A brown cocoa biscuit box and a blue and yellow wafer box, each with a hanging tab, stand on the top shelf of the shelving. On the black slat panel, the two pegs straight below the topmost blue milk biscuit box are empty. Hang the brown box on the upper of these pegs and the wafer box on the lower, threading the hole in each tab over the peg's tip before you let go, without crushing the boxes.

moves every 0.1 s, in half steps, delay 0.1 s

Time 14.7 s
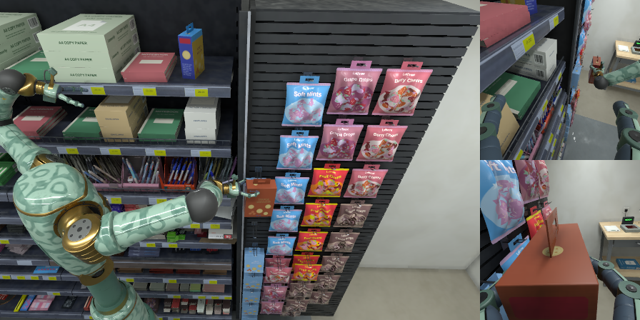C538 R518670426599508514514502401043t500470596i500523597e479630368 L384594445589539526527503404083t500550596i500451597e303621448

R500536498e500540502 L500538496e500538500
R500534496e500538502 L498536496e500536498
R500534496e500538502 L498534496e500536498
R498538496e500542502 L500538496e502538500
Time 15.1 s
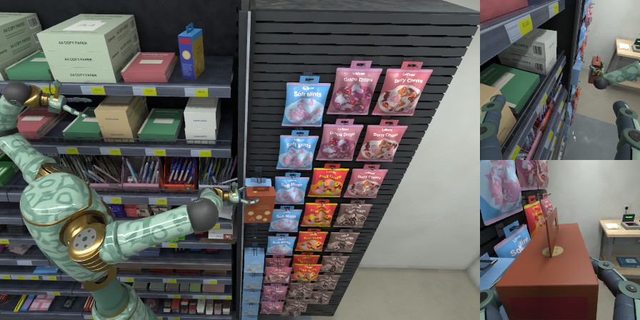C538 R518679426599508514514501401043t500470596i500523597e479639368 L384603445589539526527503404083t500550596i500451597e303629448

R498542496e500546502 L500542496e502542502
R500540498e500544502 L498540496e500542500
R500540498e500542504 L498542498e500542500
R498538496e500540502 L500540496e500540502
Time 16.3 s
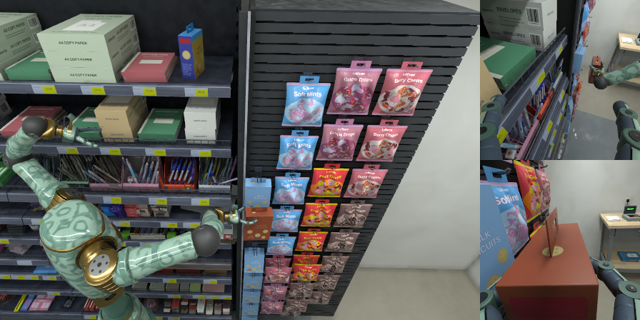C538 R518707426599508514514502401043t500470596i500523597e479667368 L385631445589539526527503404083t500550596i500451597e303657448

R500534498e500538502 L500534498e502536500
R498538496e500542502 L500540496e502540502
R498540496e502544502 L500542496e502542500
R500542498e502544502 L498542496e500544502
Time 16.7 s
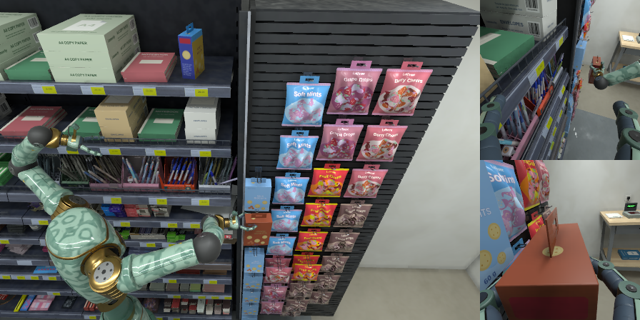C538 R518716426599508514514502401043t500470596i500523597e479676369 L385640445588539526527503404083t500550596i500451597e303666449

R500538498e500540502 L498538496e502538502
R500536496e500538502 L500536496e502536502
R498534496e500538502 L500536496e502536500
R498530496e502536500 L498532496e502534496
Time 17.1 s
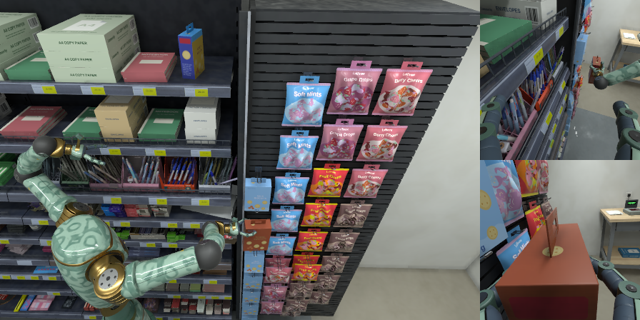C538 R518725426599508514514502401043t500470596i500523597e480685369 L385649445589539526527503404083t500550596i500451597e304675449

R500524498e502532500 L498524496e499528494
R500516498e500522500 L500518496e502520496
R500510496e500514502 L500510496e502510500
L498504498e500504502
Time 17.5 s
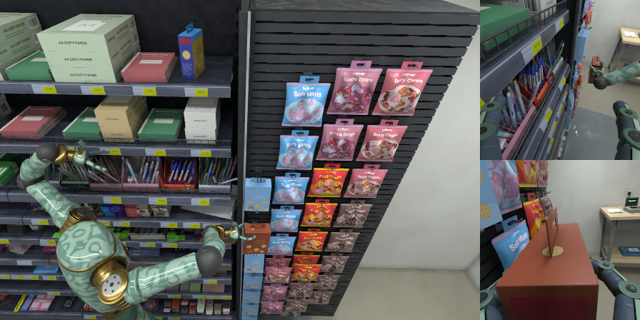C538 R518731426599508514514502401043t500470596i500523597e480691368 L385655445589538526527503404083t500550596i500451597e304682448

hold
hold
L500500496
hold
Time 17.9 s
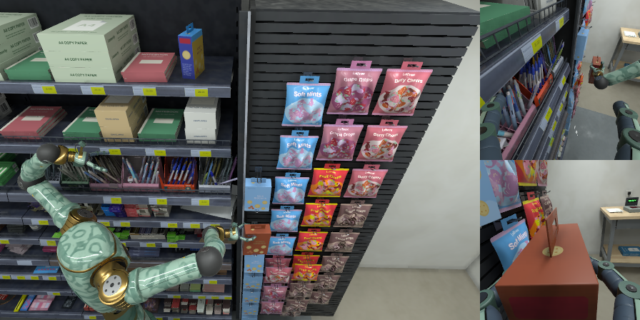C538 R518731426599508514514502401043t500470596i500523597e480692368 L384655445589539526527503404083t500550596i500451597e304682448

R498500500
R499500514500504498500
R501500528500506496500
R501500534500506496500
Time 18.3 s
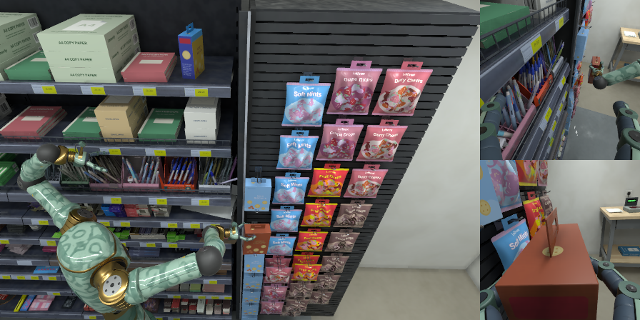C538 R518731428599508513513501401043t500470596i500523597e480692370 L384655444589539526527503404083t500550596i500451597e304682448

R501500534500508496500
R499500532500508496500
R501500532500506498500
R501500532500506498500
